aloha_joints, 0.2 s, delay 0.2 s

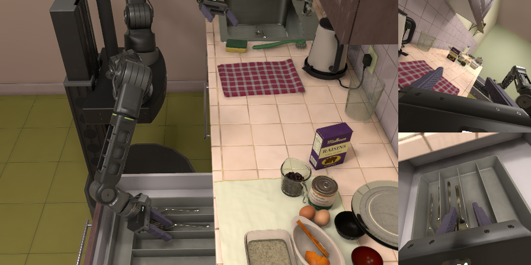R joints 64 39 -39 87 74 70 43, 216 -704 810, 65 2 -76, 1 -100 -2, 43. L joints -73 -32 -89 133 47 52 75, 423 111 1112, 33 -94 -7, -88 -33 35, 110. Torso joints 546. Camera 336 -1496 1946, -1 74 -67, 100 0 -2
[-1.282, -0.552, -1.562, 2.328, 0.819, 0.913, 1.316, 1.00, 1.125, 0.687, -0.675, 1.520, 1.290, 1.214, 0.758, 0.39, 0.546]

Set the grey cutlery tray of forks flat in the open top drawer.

[-1.284, -0.553, -1.565, 2.329, 0.818, 0.912, 1.315, 1.00, 1.131, 0.473, -0.678, 1.582, 1.121, 1.263, 0.855, 0.54, 0.547]
